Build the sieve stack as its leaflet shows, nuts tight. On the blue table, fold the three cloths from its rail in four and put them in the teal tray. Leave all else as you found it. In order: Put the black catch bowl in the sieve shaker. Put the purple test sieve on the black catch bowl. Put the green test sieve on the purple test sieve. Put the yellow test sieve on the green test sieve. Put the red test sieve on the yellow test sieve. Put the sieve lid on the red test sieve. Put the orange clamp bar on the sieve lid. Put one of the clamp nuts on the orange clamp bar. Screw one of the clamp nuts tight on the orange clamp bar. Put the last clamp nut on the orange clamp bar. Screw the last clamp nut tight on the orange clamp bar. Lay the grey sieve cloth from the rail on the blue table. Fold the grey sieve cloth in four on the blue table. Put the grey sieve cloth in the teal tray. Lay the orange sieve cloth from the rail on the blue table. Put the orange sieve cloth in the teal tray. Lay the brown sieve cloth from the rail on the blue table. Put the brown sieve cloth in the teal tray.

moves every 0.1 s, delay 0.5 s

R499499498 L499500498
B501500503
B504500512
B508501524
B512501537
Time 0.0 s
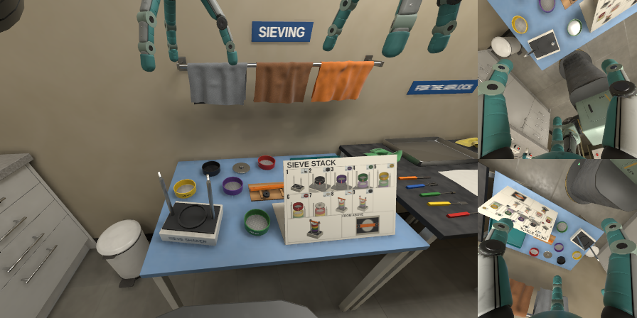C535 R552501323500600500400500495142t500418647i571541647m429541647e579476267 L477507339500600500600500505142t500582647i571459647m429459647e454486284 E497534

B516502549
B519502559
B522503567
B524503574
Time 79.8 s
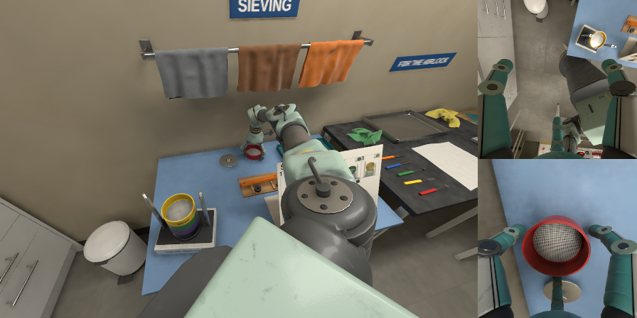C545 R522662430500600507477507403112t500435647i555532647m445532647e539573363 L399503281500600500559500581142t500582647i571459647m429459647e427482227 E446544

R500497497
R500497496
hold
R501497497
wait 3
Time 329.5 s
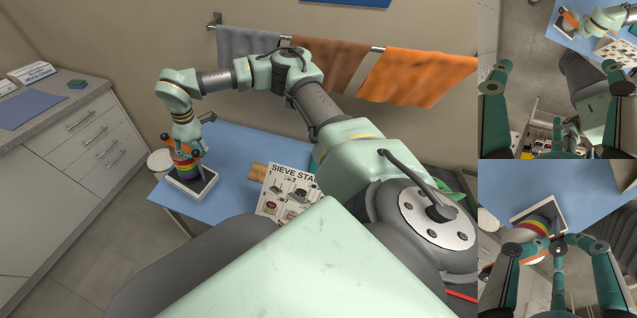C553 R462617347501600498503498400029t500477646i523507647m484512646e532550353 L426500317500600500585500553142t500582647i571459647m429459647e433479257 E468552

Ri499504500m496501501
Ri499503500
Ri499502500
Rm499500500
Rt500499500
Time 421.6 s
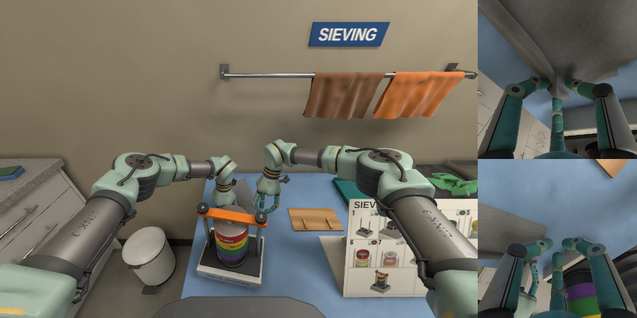C537 R524640358485597480501480402018t500483647i515509646m485509646e579562319 L484655361493599490599508507026t500521647i518490647m482489647e442567322 E500536

Lt500501501i501500501m499499501
Lt500495498i493504497m506503497
Lt500498499i498501499m502501499
Lt500495498i495503498m505503498
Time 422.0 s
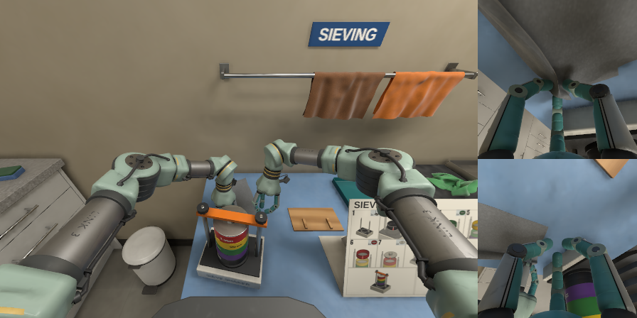C537 R524640358485597480501480402018t500483647i515509646m485509646e579562319 L484655361493599490599508507013t500515645i512493645m488493644e442566322 E500536

Lt500498501i499500502m500500502
hold
Lt500500501i501499501
Lt500497498i495503497m505503497
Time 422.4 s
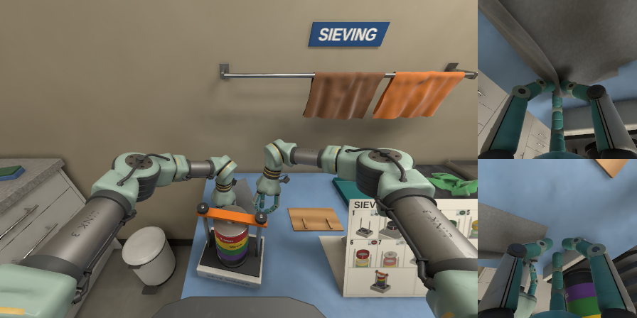C537 R524640358485597480501480402018t500483647i515509646m485509646e579562319 L484655361493599490599508507006t500512645i509495644m490494644e442566322 E500536

Lt500492496i490506494m510506494
Lt500490495i487508492m513508492
Li488507493
hold
hold
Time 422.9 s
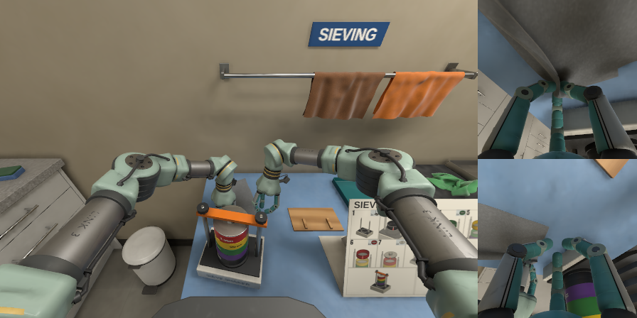C537 R524640358485597480501480402018t500483647i515509646m485509646e579562319 L484655361493599490599508507006t500511646i509495646m490494646e442566322 E500536

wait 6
R497501497 L499499499500500498500
R493503495 L498498499500500495500
R486507492 L498498499500500492500
R482508490 L497498499500500489500
R480510489 L497499498500500487500
R479510489 L496499498499499486500
R479511490 L497499498499499487500
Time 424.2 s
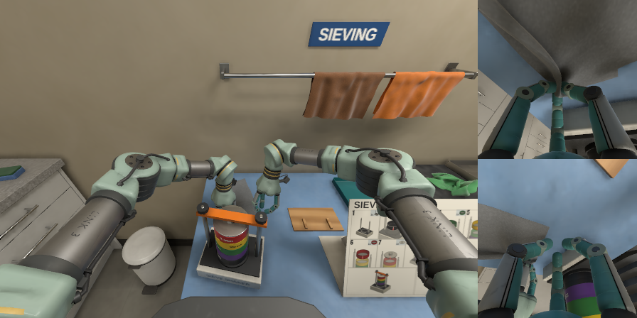C537 R524640357485597480501480402018t500483647i515509646m485509646e578562319 L484655361494599490600507507002t500510646i507496645m492495645e440567322 E500536

R480511490 L497498499500499487500
R482513492 L498498499500500487500
R484515493 L497499499500500487500
R488517495 L498499498499500488500
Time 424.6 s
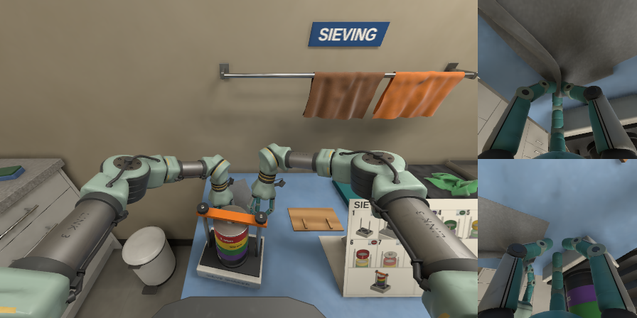C537 R518643355485597480501480402018t500483647i515509646m485509646e575565320 L484655361507599490600494507002t500510646i507496645m492495645e432569320 E500536

R491516497 L498499498499499489500
R495513498500499500500 L499498499500499491500
R496509498 L499498499500500493500
R498505498
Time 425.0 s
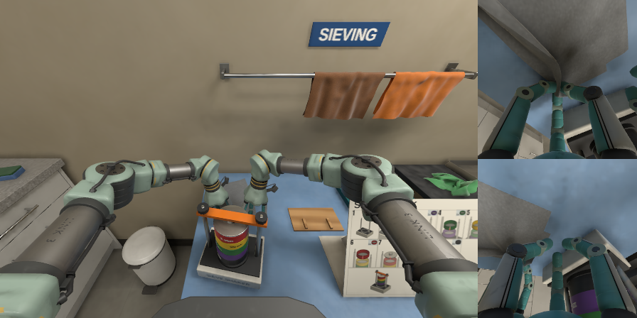C537 R511648352485597480501480402018t500483647i515509646m485509646e571568320 L483655361523597489597478508002t500510646i507496645m492495645e425572318 E500536

hold
hold
hold
hold
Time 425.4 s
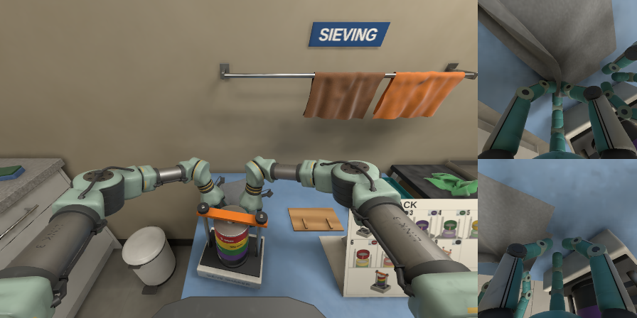C537 R508654351486597480502480402018t500483647i515509646m485509646e567572320 L483655361535593489594466509002t500510646i507496645m492495645e420575316 E500536

hold
R501498499 L501499499
L502499498
hold
hold
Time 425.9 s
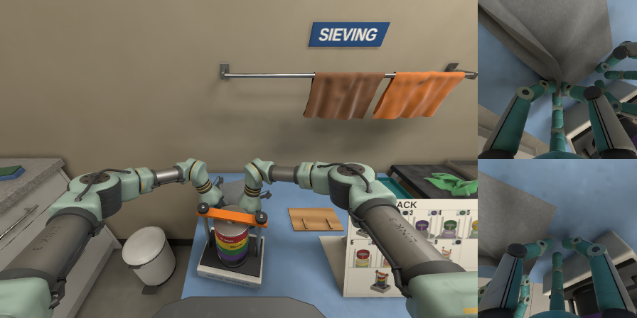C537 R508655351486597480502480402018t500483647i515509646m485509646e567572320 L483655361537592488593464508002t500510646i507496645m492495645e419576316 E500536

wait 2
R501500497
R501501495
R501501495
R501501496
hold
R500501498
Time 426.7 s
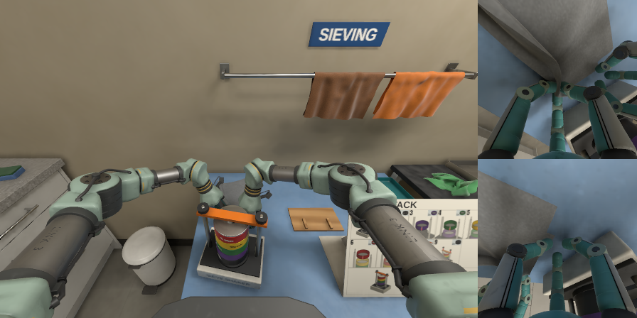C537 R508655351486597480502480402018t500483647i515509646m485509646e567572320 L483655361537592488593464508002t500510646i507496645m492495645e420576316 E500536

R500501499
R500501499
R500501498
R500501498
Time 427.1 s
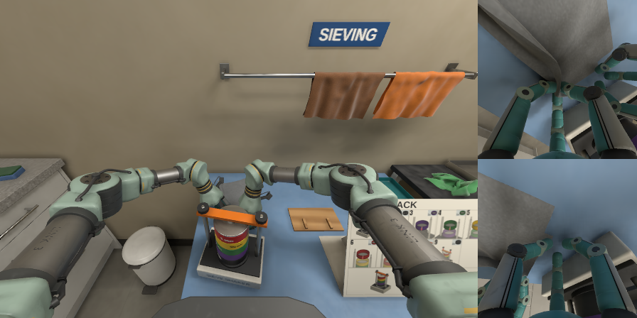C537 R508655350486597480502480402018t500483647i515509646m485509646e568573320 L483655361537592488593464508002t500510646i507496645m492495645e420576316 E500536

R500502498t500499500
hold
R500499499
R501498498
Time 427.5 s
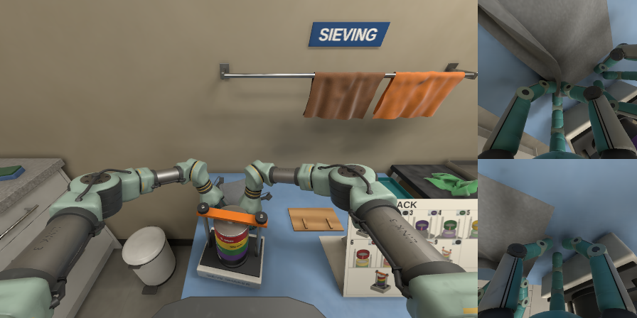C537 R508656350486597480502480402018t500484646i515509646m485509646e567573320 L483655361537592488593464508002t500510646i507496645m492495645e420576316 E500536

Rt500497501
Rt500497501
hold
Rt500498501
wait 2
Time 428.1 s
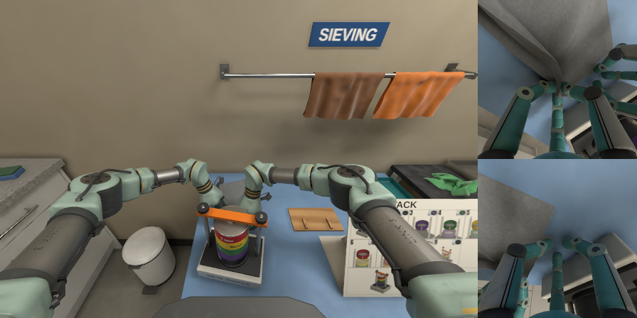C537 R508656350486597480502480402018t500484646i515509646m485509646e567573320 L483655361537592488593464508002t500510646i507496645m492495645e420576316 E500536

R500500499t500498501
R500501498
hold
hold
hold
Rt500498502
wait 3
L499498498
Rt500497501 L497498498
L494498498
L492498499
R500500498 L491498498
Rt500497501 L491498498
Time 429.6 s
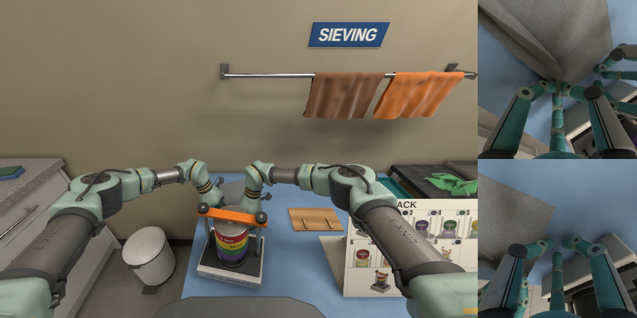C537 R508656351486597480502480402018t500484647i515509646m485509646e567573320 L483655361537592488593464508002t500510646i507496645m492495645e420576316 E500536

R500501498t500496501 L492499498
L492499498
L492499498
L493498498
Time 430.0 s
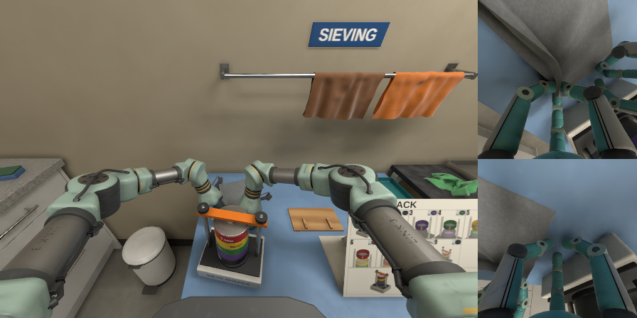C537 R508656351486597480502480402018t500483647i515509646m485509646e567573320 L481655361537592488593464508002t500510646i507496645m492495645e418576316 E500536

L494498499
hold
L498499499
hold
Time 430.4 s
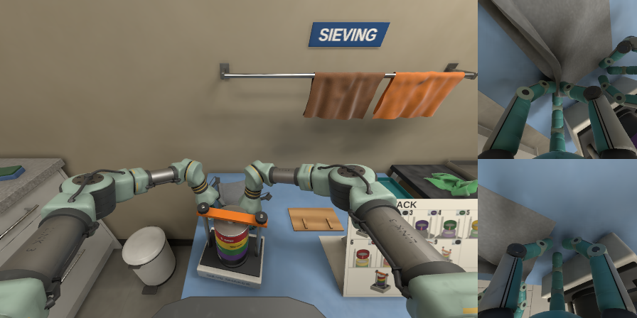C537 R508656351486597480502480402018t500483646i515509646m485509646e567573320 L478655361537592488593464508002t500510646i507496645m492495645e416575315 E500536

hold
hold
hold
L500498498500500498500
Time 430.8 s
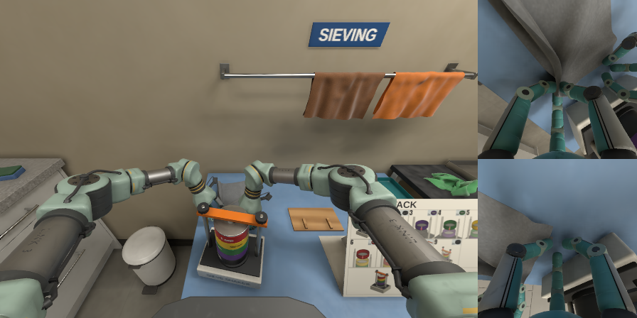C537 R508656351486597480502480402018t500483646i515509646m485509646e567573320 L477655361537592488593464508002t500510646i507496645m492495645e415575315 E500536

L499498498500500495500
Rt500496502 L498499499500499492500
L497500499500499490500
L497500499499499489500
L497500499499499488500
L497500499499499487500
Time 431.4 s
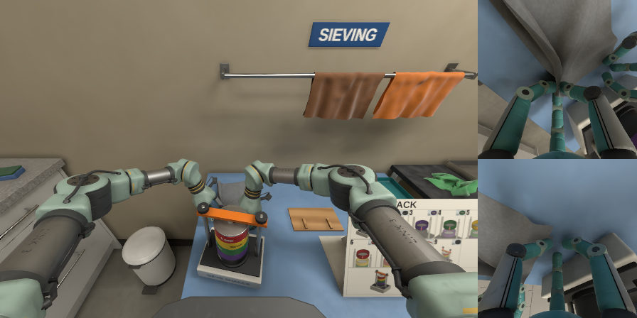C537 R508656351486597480502480402018t500483646i515509646m485509646e567573320 L476655360539591488592462508002t500510646i507496645m492495645e413576314 E500536

L497500499500499487500
L497500499500499488500
L497500499500499488500
L497500499499499488500
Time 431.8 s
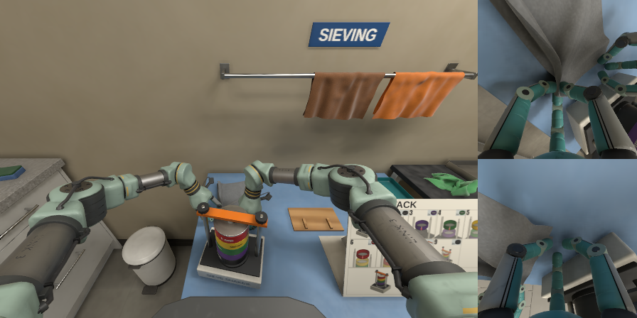C537 R508656351486597480502480402018t500483647i515509646m485509646e567573320 L476655360550586488587451510002t500510646i507496645m492495645e410580312 E500536

L498500499499499488500
L498500499500499489500
L498500499500499490500
L499500498500500492500
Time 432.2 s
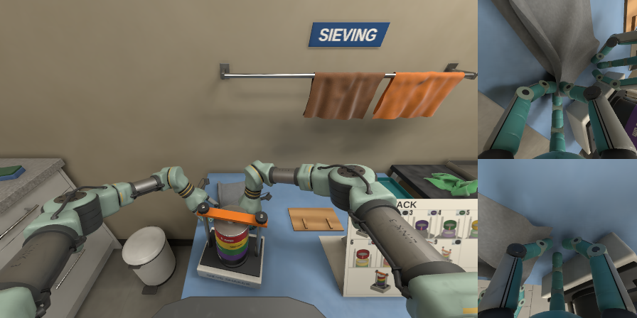C537 R508656351486597480502480402018t500483647i515509646m485509646e567573320 L475655361562577488578439511002t500510646i507496645m492495645e407585309 E500536

L499499499500500494500
hold
hold
hold
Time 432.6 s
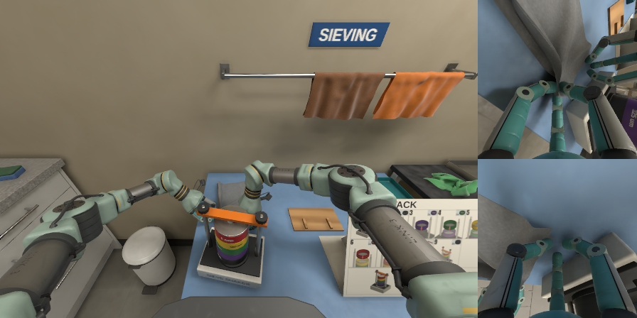C537 R508656351486597480502480402018t500483647i515509646m485509646e567573320 L474655361572568488569429512002t500510646i507496645m492495645e406590306 E500536

hold
hold
Lt500492496i490506494m511506494
L500497498t500498498i496502497m504503497
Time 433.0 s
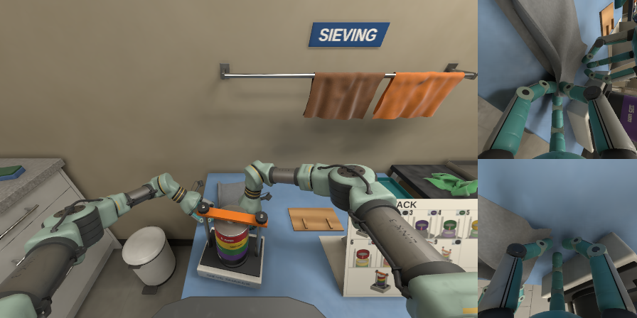C537 R508656351486597480502480402018t500483647i515509646m485509646e567573320 L474656361576564488565425512002t500510646i507496645m492495645e407592306 E500536

L500496498t500504500i503498500m498499500
L499496499t500506501i506496501m495497501
L499496499t500510501i510494501m491495501
L499497499t500506501i507496501m494496501
L499497499t500506501i506496501m494496501
L499497499t500503500m497498500
Lt500502500i502499500m498499500
hold
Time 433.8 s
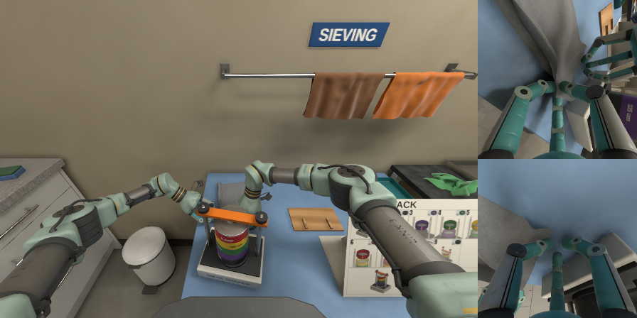C537 R508656351486597480502480402018t500483647i515509646m485509646e567573320 L474655361576564488565425512011t500514646i511494646m489494646e406591305 E500536

L501498498
hold
hold
R501497498500500499500 L496491499t500501500i501499500m498499500
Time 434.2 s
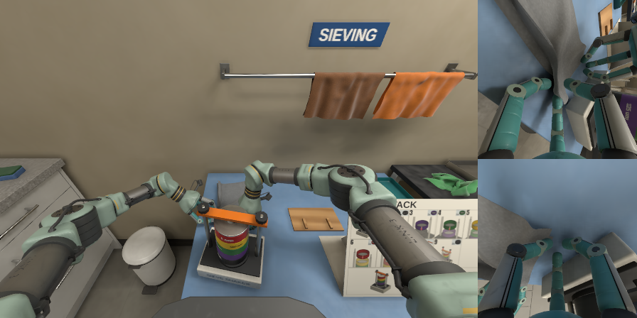C537 R508656351486597480502480402018t500483647i515509646m485509646e567573320 L473654361576564488565425512026t500521647i518489647m482490646e406591305 E500536

R501493499501500499500t500495502 L491483500t500503500i503498500m497498500
R501487499502500499500 L488476502499497501500
R501483500503501499500t500498500i501501500m499501500 L490475503497494503500m498499500
R501480501503501499500t500502498 L494479504496490506500t500501500
R501480502503500499500t500502498i502501500m498501500 L499484503494487508500t500501500
R501482504503500499500 L501488503493484509500i501500500m499500500
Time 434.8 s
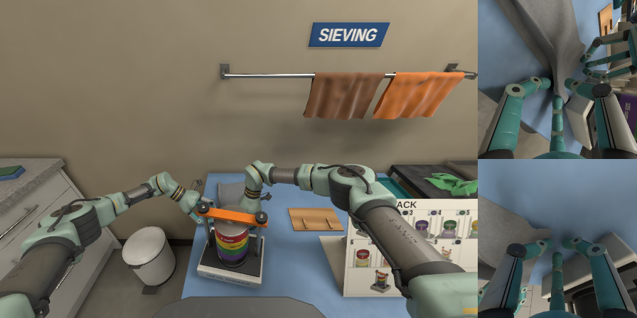C537 R508656350486597480502480402019t500482647i515509646m485509646e567573320 L472653361576564488565425512028t500522647i519489647m481489646e404590305 E500536

R502484506t500499500i502501500m498501500 L503490503493483509500t500501500
R502488507502500499500 L503490503493483509500
R502490508502500499500t500498500i502501500m498501500 L503490503493483509500t500501500i501499500m499499500
R502491509502500499500 L504490504493483509500
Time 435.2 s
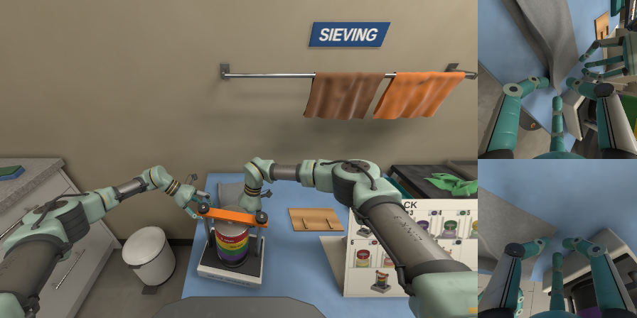C537 R508651351487598483501483401022t500480647i516509646m484509646e569568321 L469646362574567492567428520033t500525647i521488647m479488646e399584304 E500536

R503492510502500499500t500498500i502501500m498501500 L504490504493483509500t500501500m499499500
R503493511502500499500 L505490504493483509500
R503493511503500499500t500498500m498501500 L505490504493484509500i501500500
R502493511503500499500t500499500 L505490504493484509500
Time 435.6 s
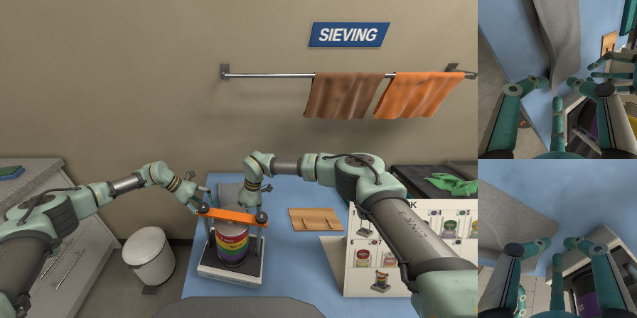C537 R508646354488598486501486401025t500480647i518510646m483510646e569565321 L469643364567574500568438539035t500526647i522488647m478488647e397579304 E500536

R503493511t500499500i502501500 L504490504493483510500t500501500i501499500m499500500
R503493511502500499500t500499500 L504491505493483510500
R503493510502500499500t500498500m498501500 L505492505493483510500t500501500m499499500
R502493510503500499500 L505493506493483509500
